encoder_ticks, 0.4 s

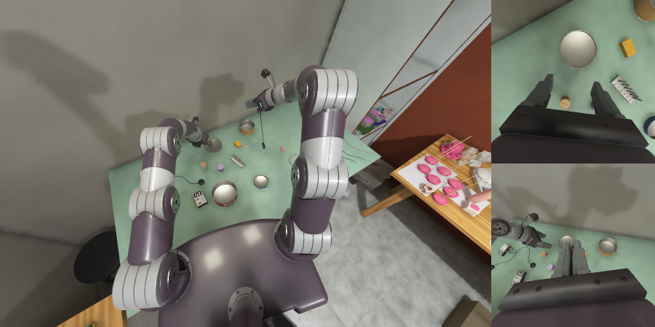R joints 17 30 4 94 76 44 70, 621 -201 381, 64 51 -58, 62 -78 0, 8. L joints -11 73 -12 71 10 27 160, 663 51 133, 34 -15 -93, -40 -92 0, 72. Torso joints 875. Base. Camera 14 -20 841, 54 -15 -83, -26 -97 0
2238,2392,2090,3113,2909,2545,2841,8,1919,2878,1907,2852,2157,2360,3869,72,875,0,0,2048

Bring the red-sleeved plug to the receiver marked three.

2238,2392,2090,3113,2908,2545,2842,0,1919,2878,1907,2852,2158,2360,3869,72,875,-2,2,2035
